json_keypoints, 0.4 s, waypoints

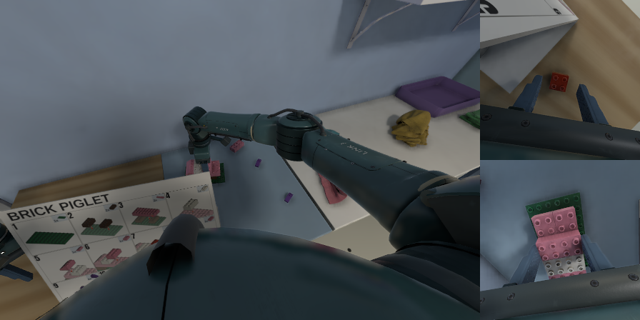R 553 -10 825, 1 0 -100, -99 14 -1, 62. L 329 456 821, -22 -14 -97, -50 86 -1, 55. Base. Head -15 50. Camera 100 -20 1365, 62 -17 -76, -26 -97 0
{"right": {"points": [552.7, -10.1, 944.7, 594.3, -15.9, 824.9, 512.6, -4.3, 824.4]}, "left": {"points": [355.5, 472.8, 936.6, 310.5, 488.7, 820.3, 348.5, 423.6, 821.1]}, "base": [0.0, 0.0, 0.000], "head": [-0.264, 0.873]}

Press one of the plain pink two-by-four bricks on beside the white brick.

{"right": {"points": [551.6, -11.0, 940.7, 588.1, -16.0, 820.9, 516.3, -5.8, 820.5]}, "left": {"points": [357.4, 473.0, 935.6, 312.0, 488.9, 819.3, 350.1, 423.8, 820.0]}, "base": [-0.1, 0.2, 0.001], "head": [-0.261, 0.870]}
